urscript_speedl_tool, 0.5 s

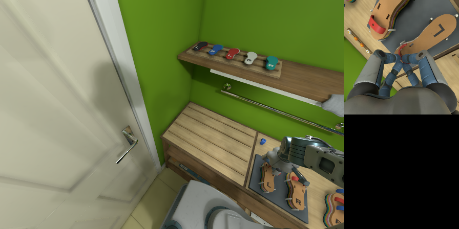R 541 634 182, 37 93 4, -77 28 58, 10, tips 0 -15 155, 14 0 155, 0 14 155, -8 0 152. Base. Camera 1496, 0 77 64, 100 0 0

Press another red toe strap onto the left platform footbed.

speedl(in_tool([-0.001, -0.003, -0.010, 0.01, -0.01, 0.00]), a=5)
rq_move(255)
set_thumb([0.000, 0.000, 0.000])
set_index([0.000, 0.000, 0.000])
set_middle([0.000, 0.000, 0.000])
set_ring([0.000, 0.000, 0.000])
set_base([0.000, 0.000, 0.000])
